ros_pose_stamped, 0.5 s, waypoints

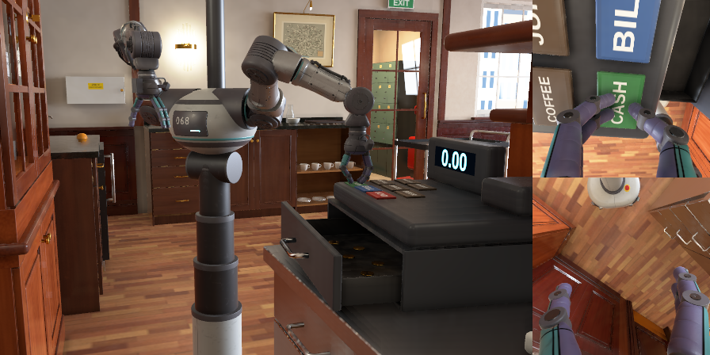R 324 37 275, 0 0 -100, 0 100 0, 83, tips 0 -50 96, 8 49 97, -8 49 97. L 149 471 152, 0 0 -100, 61 -80 0, 11, tips 0 12 96, 8 -11 96, -8 -11 96. Camera 1227 802 338, -88 -45 -16, -46 89 0
right_pose: {position: {x: 0.3239, y: 0.0367, z: 0.2747}, orientation: {x: 0.000, y: 1.000, z: 0.000, w: 0.001}}
right_gripper: {position: 0.0832}
right_thumb: {thumb_x: 0.0000, thumb_y: -0.0498, thumb_z: 0.0961}
right_index: {index_x: 0.0076, index_y: 0.0490, index_z: 0.0969}
right_middle: {middle_x: -0.0076, middle_y: 0.0490, middle_z: 0.0969}
left_pose: {position: {x: 0.1492, y: 0.4706, z: 0.1524}, orientation: {x: 0.948, y: 0.319, z: 0.002, w: 0.001}}
left_gripper: {position: 0.0112}
left_thumb: {thumb_x: 0.0000, thumb_y: 0.0118, thumb_z: 0.0956}
left_index: {index_x: 0.0076, index_y: -0.0107, index_z: 0.0963}
left_middle: {middle_x: -0.0076, middle_y: -0.0107, middle_z: 0.0963}

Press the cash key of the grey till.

right_pose: {position: {x: 0.3241, y: 0.0373, z: 0.2747}, orientation: {x: 0.000, y: 1.000, z: 0.000, w: 0.001}}
left_pose: {position: {x: 0.1799, y: 0.4586, z: 0.1971}, orientation: {x: 0.948, y: 0.310, z: 0.008, w: -0.075}}
left_gripper: {position: 0.0240}
left_thumb: {thumb_x: 0.0000, thumb_y: 0.0176, thumb_z: 0.0963}
left_index: {index_x: 0.0076, index_y: -0.0176, index_z: 0.0968}
left_middle: {middle_x: -0.0076, middle_y: -0.0169, middle_z: 0.0971}
